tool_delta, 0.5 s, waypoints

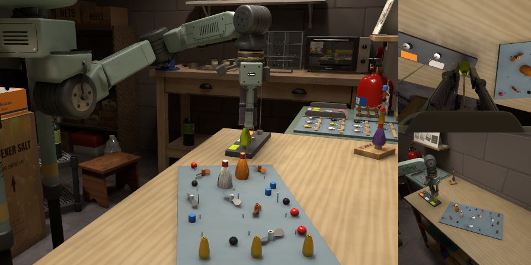R 126 218 974, 0 100 0, -5 0 -100, 22. Base. Camera 310, 0 25 97, 100 0 0

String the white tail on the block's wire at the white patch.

R498506394500500500500
